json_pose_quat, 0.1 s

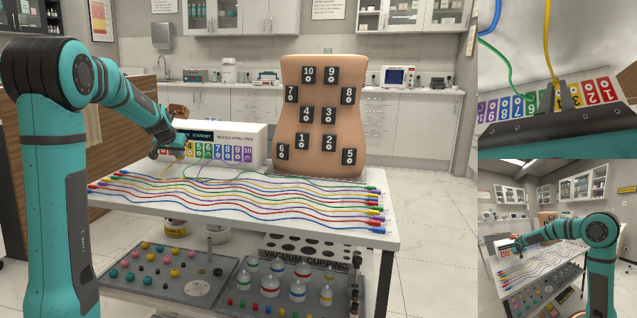R 781 -176 57, 64 -28 -71, 40 92 0, 12. Camera -531 -265 411, 96 -10 -27, -10 -100 0
{"arm": {"position": [0.781, -0.176, 0.057], "rotation": [0.372, 0.189, 0.906, -0.077], "gripper": 0.012}}

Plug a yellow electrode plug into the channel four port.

{"arm": {"position": [0.788, -0.179, 0.058], "rotation": [0.373, 0.189, 0.905, -0.077], "gripper": 0.000}}
